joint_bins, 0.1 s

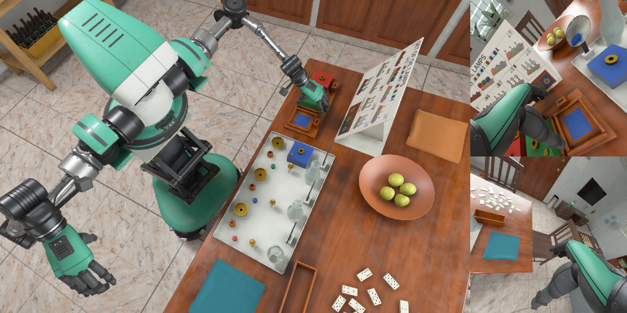R joints 105 82 -39 111 -99 115 -142, 397 -418 435, 0 0 -100, 94 -34 0, 96, tips 15 -12 123, 21 106 124, 4 106 125, -13 107 122, -28 104 102. L joints 82 100 -80 118 64 -50 36, 465 459 104, -2 9 -100, -99 -14 1, 96, tips 15 9 124, 21 -102 125, 4 -102 126, -12 -103 122, -28 -101 104. Torso joints 184. Base. Camera 755 -260 1092, -36 31 -88, 78 62 -10

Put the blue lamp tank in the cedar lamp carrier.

128 128 128 128 128 128 128 255 128 128 128 128 128 128 128 128 128 128 128 128 128 128 128 128 118 131 131 121 120 141 254 128 128 128 128 128 128 128 128 128 128 128 128 128 128 128 128 128 128 128
